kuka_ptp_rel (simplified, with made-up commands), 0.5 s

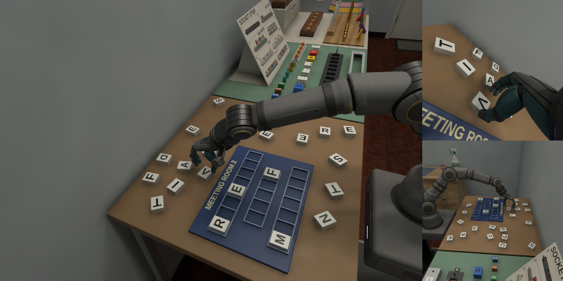R joints -30 36 -15 76 -16 37 42, 618 159 43, 0 0 -100, 98 -19 0, 42, tips 13 12 104, 17 67 105, 3 67 105. Torso joints 379. Base. Camera 362 580 556, 36 -67 -65, -90 -43 -6

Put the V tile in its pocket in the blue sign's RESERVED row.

PTP_REL {A1 -0.56, A2 1.29, A3 -0.66, A4 0.90, A5 -0.33, A6 -1.63, A7 1.65}
GRIP(42.2)
